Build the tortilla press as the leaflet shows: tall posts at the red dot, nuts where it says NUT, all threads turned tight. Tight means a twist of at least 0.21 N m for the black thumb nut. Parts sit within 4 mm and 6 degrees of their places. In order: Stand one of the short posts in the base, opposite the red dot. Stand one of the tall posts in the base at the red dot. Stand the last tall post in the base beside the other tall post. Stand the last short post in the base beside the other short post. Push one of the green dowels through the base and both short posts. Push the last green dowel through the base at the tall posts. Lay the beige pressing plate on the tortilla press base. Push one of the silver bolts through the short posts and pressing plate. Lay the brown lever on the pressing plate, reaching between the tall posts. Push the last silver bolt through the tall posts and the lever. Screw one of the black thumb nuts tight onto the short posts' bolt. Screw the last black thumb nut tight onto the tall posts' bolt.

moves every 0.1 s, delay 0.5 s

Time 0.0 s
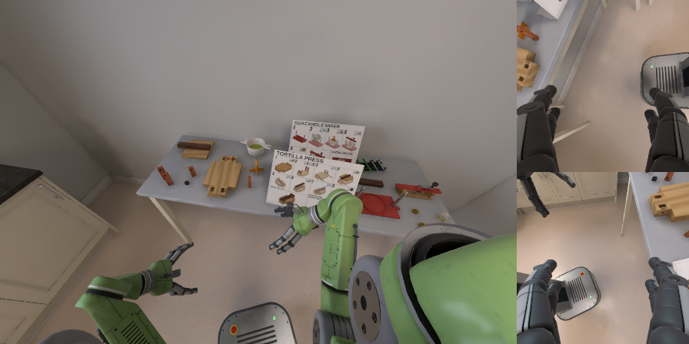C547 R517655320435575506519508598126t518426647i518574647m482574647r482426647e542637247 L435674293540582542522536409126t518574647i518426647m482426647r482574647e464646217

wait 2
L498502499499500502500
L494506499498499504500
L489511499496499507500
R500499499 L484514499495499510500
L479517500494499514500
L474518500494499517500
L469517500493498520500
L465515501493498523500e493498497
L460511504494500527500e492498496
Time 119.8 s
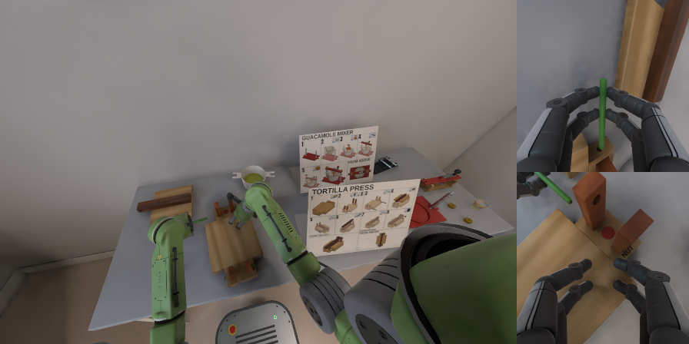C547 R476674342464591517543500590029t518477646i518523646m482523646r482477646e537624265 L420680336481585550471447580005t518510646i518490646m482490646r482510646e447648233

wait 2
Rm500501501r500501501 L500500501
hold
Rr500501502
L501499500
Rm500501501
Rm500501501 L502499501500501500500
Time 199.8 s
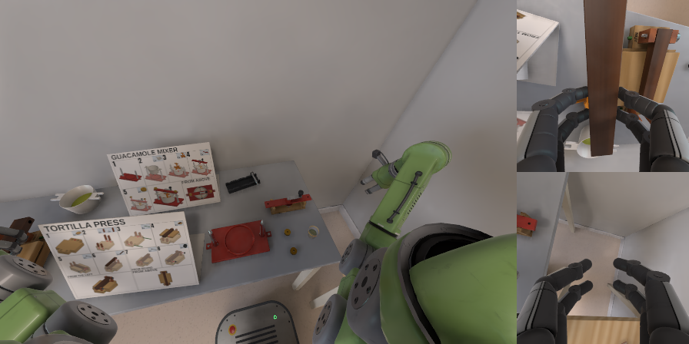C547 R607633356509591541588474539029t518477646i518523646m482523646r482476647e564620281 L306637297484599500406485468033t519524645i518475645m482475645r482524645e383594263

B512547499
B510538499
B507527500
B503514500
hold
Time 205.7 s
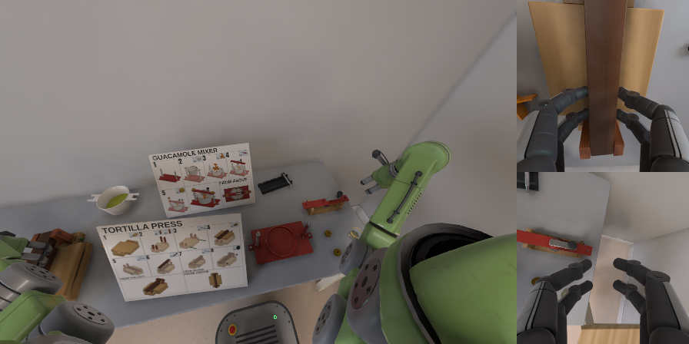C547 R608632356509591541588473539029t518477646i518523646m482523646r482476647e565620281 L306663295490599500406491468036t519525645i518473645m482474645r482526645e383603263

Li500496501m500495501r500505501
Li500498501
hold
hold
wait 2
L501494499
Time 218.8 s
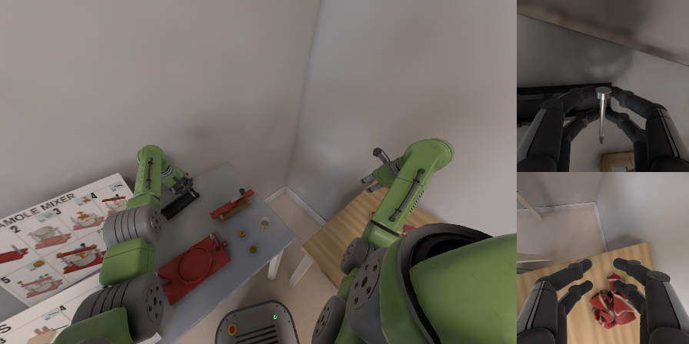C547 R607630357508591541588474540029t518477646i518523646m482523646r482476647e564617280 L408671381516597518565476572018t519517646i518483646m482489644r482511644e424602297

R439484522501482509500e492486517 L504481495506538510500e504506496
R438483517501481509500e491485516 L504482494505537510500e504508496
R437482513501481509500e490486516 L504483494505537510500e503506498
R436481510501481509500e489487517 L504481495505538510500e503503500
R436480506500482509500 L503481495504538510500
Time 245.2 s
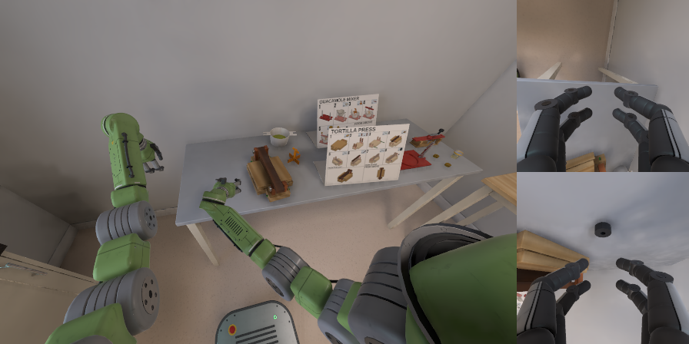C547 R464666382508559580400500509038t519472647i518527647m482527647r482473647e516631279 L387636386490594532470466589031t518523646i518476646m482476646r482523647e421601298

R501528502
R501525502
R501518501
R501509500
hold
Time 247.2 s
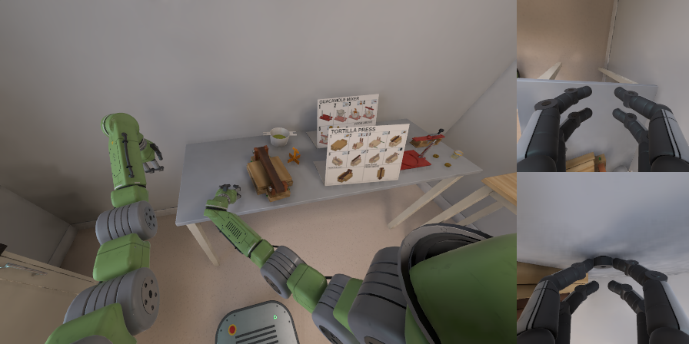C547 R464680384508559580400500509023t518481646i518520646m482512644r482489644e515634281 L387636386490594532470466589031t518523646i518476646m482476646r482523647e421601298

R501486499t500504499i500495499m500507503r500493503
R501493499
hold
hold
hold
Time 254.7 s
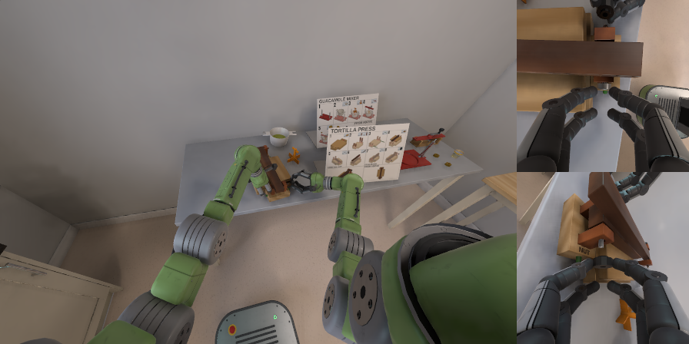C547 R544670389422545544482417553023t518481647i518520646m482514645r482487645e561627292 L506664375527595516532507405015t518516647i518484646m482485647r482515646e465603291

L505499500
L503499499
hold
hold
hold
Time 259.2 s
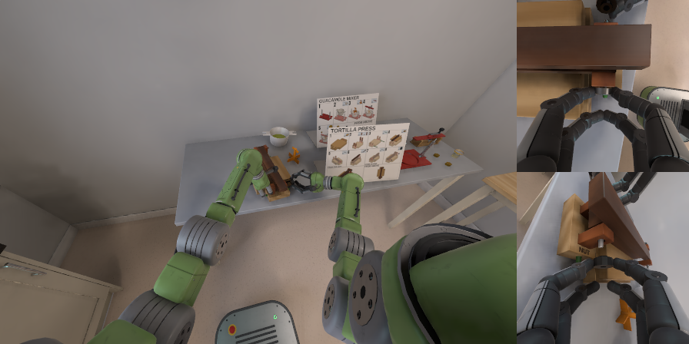C547 R544669389422545544482417553023t518481647i518520647m482514645r482487645e561626292 L507669375527595517533507406017t518517646i518483646m482496642r482507642e466606291

R494500497i499493498 Li500517493
R494499498i499493498 Lt500486494
R496499497i499493498 Lt500486495m500507497
Ri499494498
R498498498i499494498
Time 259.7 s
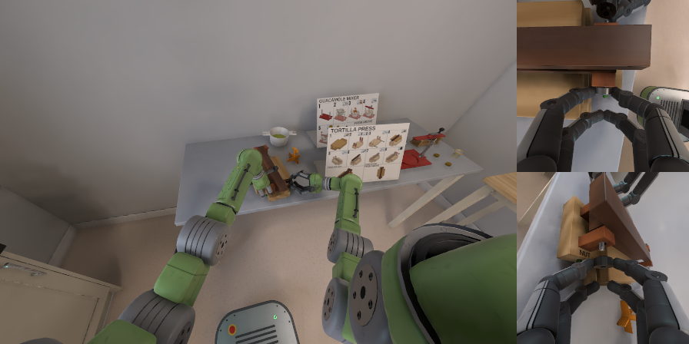C547 R542670389422544544483417553023t518481647i518520647m482514645r482487645e560627291 L507669375527595517533507406018t518517646i518483646m482496642r482507642e466606291

R498498500i499494498 Li500516494m500506497r500494498
R498499500i499494498 Lt500487495i500515495m500505498r500496498
R498500499i499494498 Lt500488496i500513496m500503499r500497499
R498500498i499494498 Lt500489496i500512496m500502499r500498499
R497499498i499494498 Lt500490496i500512496
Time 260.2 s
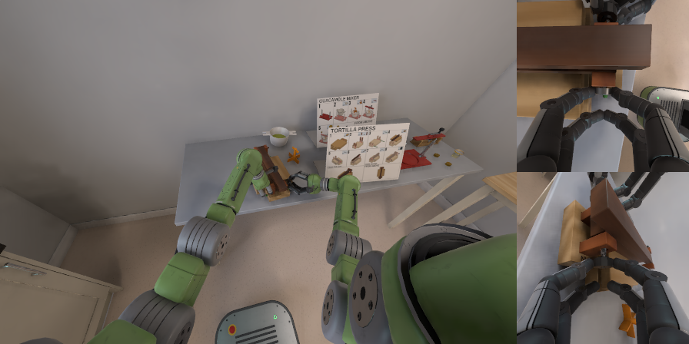C547 R540670388422544544483417554023t518481647i518520647m482514645r482487645e559627290 L507669375527595517533507406018t518517647i518483646m482496642r482507642e466607291

Ri499494498 Lt500491497i500511497m500500499r500499500
Ri499494499 Lt500492497i500509497m500499500r500501500
Ri499494499
Ri499494499
Ri499494498 Lt500491497i500511497m500501500r500499500
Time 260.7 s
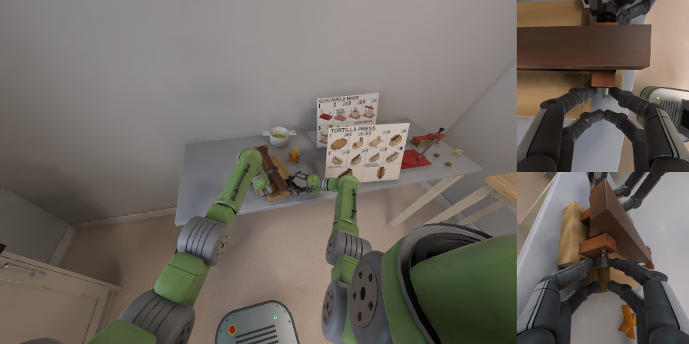C547 R539670388422544544483417554023t518481647i518520646m482514645r482487645e559627291 L507669375527595517533507406019t518517647i518482646m482495643r482508643e466607291

R497499498i498494498 Lt500490496i500512496m500503499r500497499
R496499497i498494498 Lt500489496
R495499497i498494498 Lt500490496
R496499498i498494499 Li500511496m500501500r500499500
R497500499i498494499 Lt501491497i500510496
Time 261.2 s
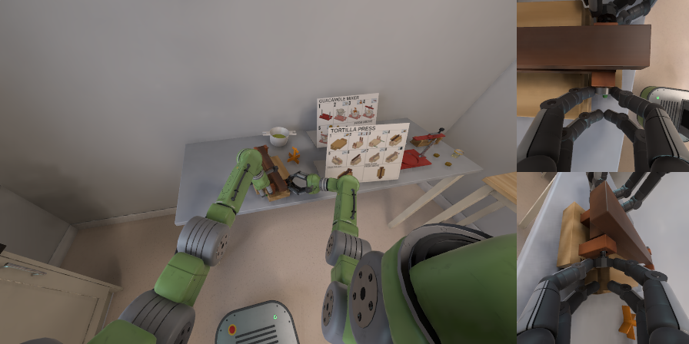C547 R539670388422544544483417554023t518481647i518520646m482514645r482487645e559627290 L507669375527595517533507406019t518517647i518482646m482494643r482509643e466607291

Ri498494499 Lm500501500
Ri498494498 Lt500492497m500500499r500499500
Ri498494498 Li500509497m500499500r500501500
Ri498494498 L499499499501500500500i500508497
R499499498498500499500i498494498 L500500498507500503500t500491497i500510497m500501500r500499500
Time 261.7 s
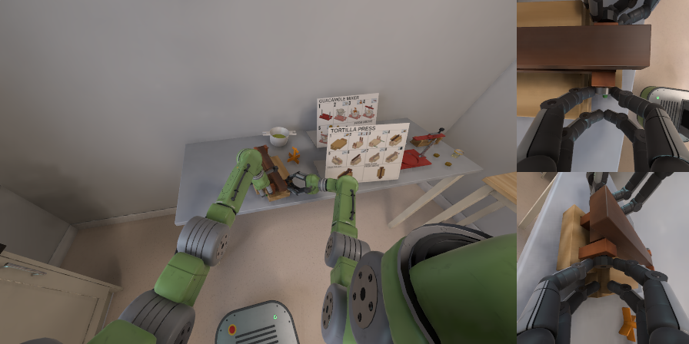C547 R538670387422544544483417554023t518481647i518520646m482514645r482487645e558627289 L507669375527595517533507406019t518517647i518482646m482495643r482509643e466607291

R499499498494500498500i498494498e500502503 L500500498516500506500t500489496i500512496m500503499r500497499e501508490
R499499499490500496500i498494498 L500501496527500509500i500513495m500504498r500496498
R499499499486500495500i498494499 L500501495536500512500m500503499
R499499498485500495500i498493499 L500501495540500514500t500490496i500512496m500502499r500498499
R499499498485500494500i498494499 L500501496540500514500
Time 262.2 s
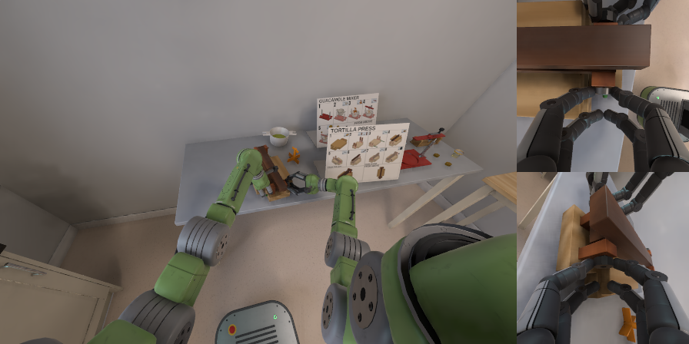C547 R538670387422545544483417554023t518481647i518520646m482514645r482487645e558627289 L506669375526595518533509406019t518517647i518482646m482494643r482509643e466608289

R499499499488500495500i498493498 L500501496533500511500t500492497i500512496m500501500r500499500
R499499500491500496500i498493498 L501501497524500507500
Ri498494498 L501500498513500504500
Ri498494499 L500500498
R499499498500500500500i498494499 L499499498502500500500t500493498i500511496m500499500r500501500
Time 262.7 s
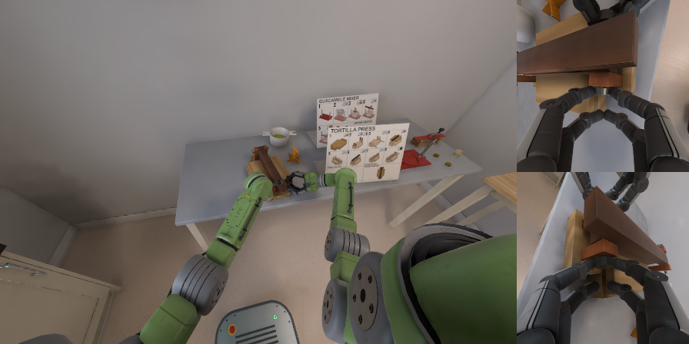C547 R538671387425557534478430568023t518482647i518520646m482514645r482487645e558625294 L506669376511579560527556422019t518516647i518482646m482495643r482508643e465621269

Ri498494499
Ri498494498
Ri498494498 Li500510496
Rt500503499i499495499 Lt500495498i500508497
R499499499501500500500t500501500i500499500 L500499499499500500500t500498499i500503499
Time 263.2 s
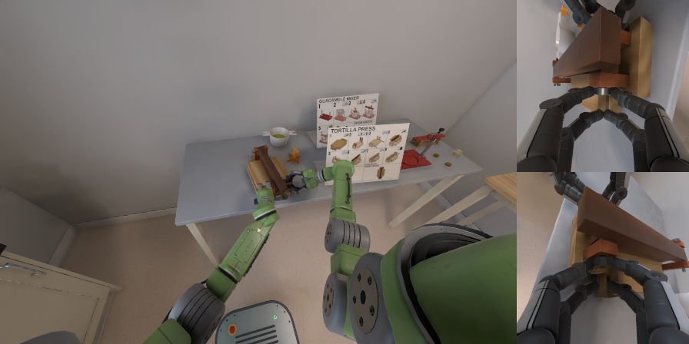C547 R538671387428565526475441577022t518481647i518520646m482514645r482487645e558622298 L507669375503553584518583447019t518516646i518481647m482494643r482509643e463631257

R499499499502499500500t500499500i500501500 Lt500501500i500499500
Rt500498500i500501500m500502500r500498500 L499499499499500499500t500501500i500499500m500498500r500502500
R499499499501500499500t500498500i500502500m500503500r500497500 L499499499498500499500t500502500i500498500m500497500r500503500
R499498499504502498500t500497500i500502500m500504500r500496500 L499499500493500498500t500502500i500498500m500496500r500504500
R499497498507503498500t500495500i500505500m500507501r500493501 L499498500486500495500t500506500i500495500m500491501r500507501
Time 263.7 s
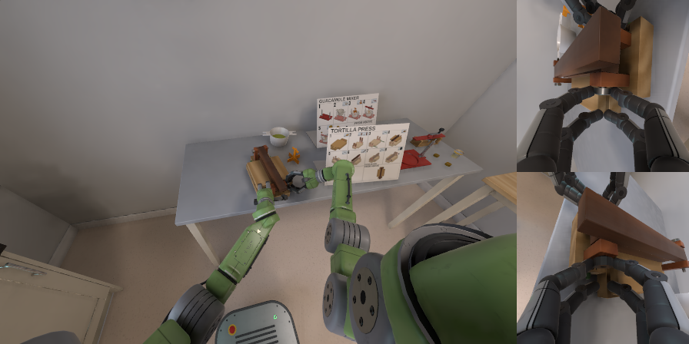C547 R538671387428565526475441577023t518481647i518520646m482514645r482487645e558622297 L506669375503553585518583448019t518516647i518481646m482494643r482509643e463631257

R500497496512506496500i500504500m500507501r500492501 L498498501475500491500i500496500m500489502r500509502
R500497495516509495500i500502500m500506501r500493501 L498498501465500488500i500499500m500489503r500508503
R499497495518511495500t500499499m500504501r500495501 L499496502460500486500t500501500m500492502r500506502
R500497496518511496500m500503501 L499497502460501486500i500501500m500495502r500504502
R500498497515509497500r500498501 L498497502467501488500t500499500m500497501
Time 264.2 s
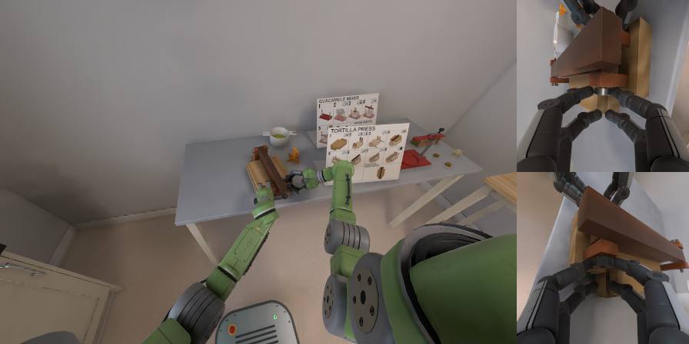C547 R538671387429564528475439575027t518479647i518522647m482516645r482485645e557623296 L506669375504557582520580443024t518519647i518479647m482491643r482512643e463630258

R500498497510507498500e495506485 L498497501476500492500e500473542
R499498497505504499500 L498498499487500496500r500501500
hold
hold
hold
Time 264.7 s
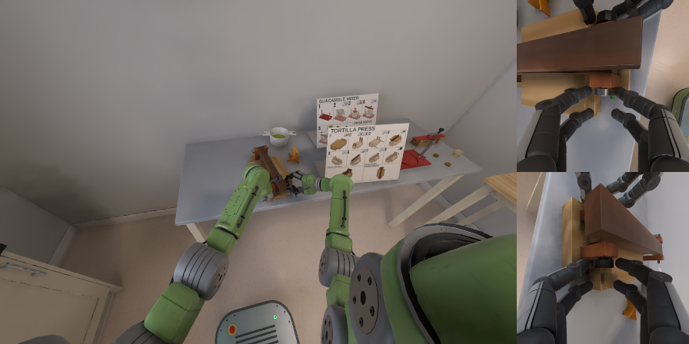C547 R538669386440558555480422560035t518475647i518526647m482524646r482476646e551631278 L507670376520591537531530410032t518524647i518477647m482478646r482522646e466612281

L499499499
hold
R499500500
R499500500 L499500499
L499499499
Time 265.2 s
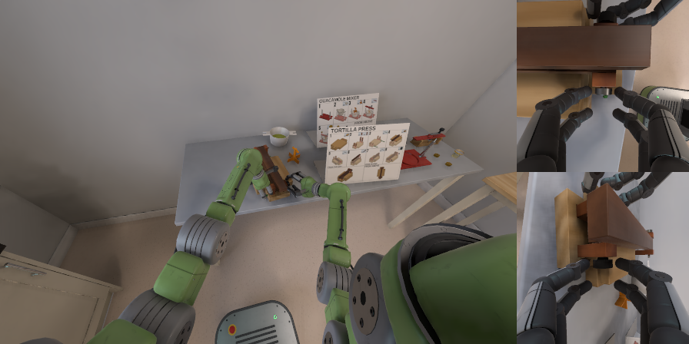C547 R538669386446554564482417553035t518474646i518526647m482524647r482475647e549633271 L507669375527595516532507406031t518523647i518477647m482477647r482523647e466605291

hold
hold
hold
Rt500504500i500495500m500495500r500505500 L500499499501500500500t500494500i500505500m500505500r500495500
R499498498498500500500 L500499498503500501500
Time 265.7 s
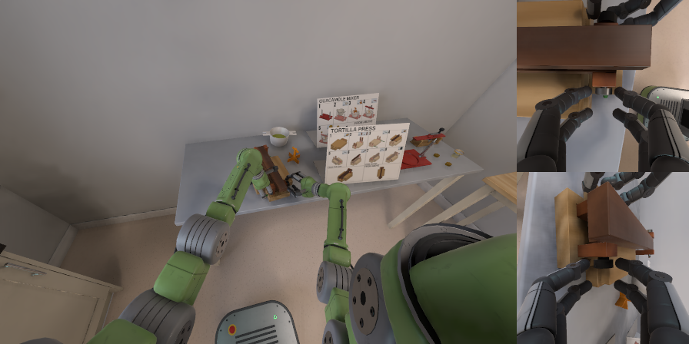C547 R538669386445554564482418553035t518474646i518526647m482524647r482475647e549633272 L507669375527595516532507406031t518523647i518477647m482477647r482523647e466605291

R499497498492500498500t500504500i500495500m500495500r500505500 L500500497508500503500t500494500i500505500m500505500r500495500
R499497500484500495500t500504500i500495500m500495500r500505500 L500500497514500505500t500499500i500505500m500505500r500495500
R498497501472500490500t500504500i500499500r500504500 L500501496525500508500t500492497i500510497m500509497r500490497
R497497502463500487500t500504500i500501500 L500501496535500511500t500480490i500527487m500526487r500474487
R498497502461500486500t500512495i500479492m500481492r500519492 L500501496537500512500t500470484i500539476m500537477r500463477
R499496502463500487500t500525487i500461479m500465479r500535479 L500500497535500512500t500476488i500534481m500525485r500475485
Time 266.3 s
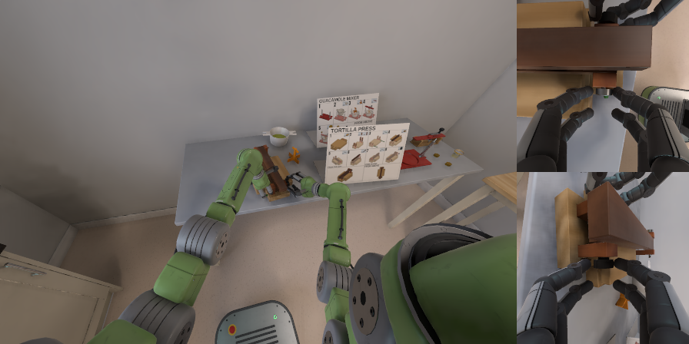C547 R538669386445554564482418554029t518477646i518523647m482522647r482478647e549633272 L507669375526595518532509406024t518520647i518480647m482480647r482520647e466605290

R499497501468500488500t500528484i500457474m500463475r500537475 L501499497531500510500t500482492i500527486m500514493r500486493
R499497501474500490500t500524488i500465481m500477486r500523486e496469552 L501499497526500508500t500482492i500525487e497514482
R499496499483500493500t501524489i500466483m500479489r500521489 L501498496518501505500t500483492i500524488m500513493r500487493
R500496499493500497500t501522490i500468485m500481490r500519490 Lt500484493i500523489m500512494r500488494
Rt501521491i500469486m500482491r500518491
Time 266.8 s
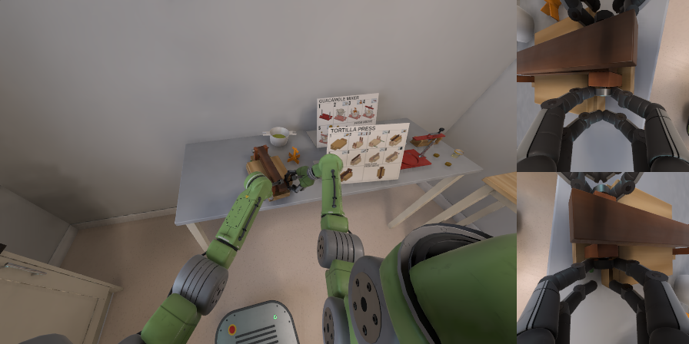C547 R538669386457586527471458586022t518482646i518520646m482514646r482486646e550619293 L506669376512580559527554421016t518516646i518483646m482495641r482505641e465622269

Rt500519492i500472487m500484492r500516492 L500497496501500500500t500485494i500522490m500511495r500489495
Rt500518493i500474489m500486494r500514494 Lt500486494i500521490m500510495r500490495
R499498498t500516494i500477491m500489495r500512495 Lm500509495
Rt500514495i500479492m500491496r500510496 Lt500487494i500519491m500508496r500492496
Rt500512496i500482494m500493497r500507497 Lt500488495i500518492m500506497r500493497
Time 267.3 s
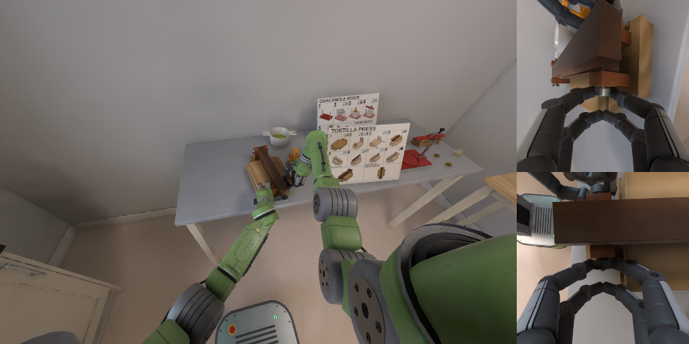C547 R538669385471595490468500595019t518482646i518518646m482505642r482495642e549605313 L507669375504554584518582446014t518515645i518485646m482495642r482506642e463630257

R499496496t500509497i500487496m500497499r500503499 Lt500489495i500517492r500494497
Rt500508497i500490497m500501500r500500499 Li500516493m500505498
Rt500506498i500492498m500502501r500498501
Rt501504498i500494498m500504501r500496501
Ri500494498 Li500517492m500507497
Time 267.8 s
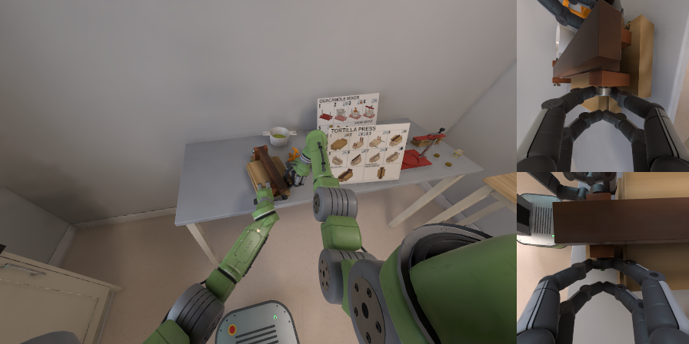C547 R538669385471595491468499595020t518481647i518518646m482506643r482494643e549605313 L506669375504553584518583447015t518515646i518484646m482494642r482506642e463630256

Rt500504499i500495498 Lt501490496i500516493m500506497r500494497
Rt500502499i500497499m500499500r500501500 Lt500495498i500507497m500503499r500497499
R500498497501500501500t499500500i500500501 L501498497499500499500t500501500i500499500m500499500r500501500
R500498497506500502500t500499500i500501500m500499500r500501500e501500500 L500497497494500497500e501505506
R500498496513500504500t500498500i500501500m500501500r500499500 L500497498488500496500t500502500i500499500m500498500r500502500
